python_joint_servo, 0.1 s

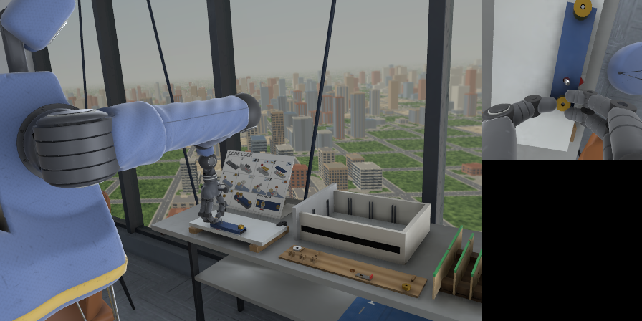R joints 91 -11 -111 68 -72 7 -25, 758 284 64, 1 -3 -100, -96 -27 0, 12, tips 0 -19 158, 15 15 160, -15 15 160. Torso joints 741. Base. Camera -163 -959 684, 64 73 -23, 74 -67 -8
arm.servo_j([1.580, -0.197, -1.935, 1.185, -1.261, 0.121, -0.444])
arm.gripper.move(0.012)
arm.move_thumb(0.000, -0.019, 0.158)
arm.move_index(0.015, 0.015, 0.160)
arm.move_middle(-0.015, 0.015, 0.160)
torso.move(0.741)
base.move(0.000, 0.000, 0.000)

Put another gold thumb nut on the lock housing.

arm.servo_j([1.574, -0.179, -1.925, 1.194, -1.244, 0.124, -0.452])
arm.gripper.move(0.008)
arm.move_thumb(0.000, -0.018, 0.158)
arm.move_index(0.015, 0.014, 0.160)
arm.move_middle(-0.015, 0.014, 0.160)
